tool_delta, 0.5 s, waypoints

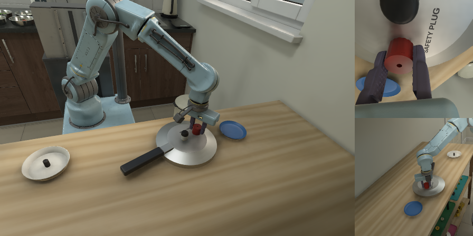R 106 456 526, 0 100 0, -85 0 53, 32. Camera 509, 6 63 78, 99 -10 0

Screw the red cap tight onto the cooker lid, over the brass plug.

R487491503500500627469
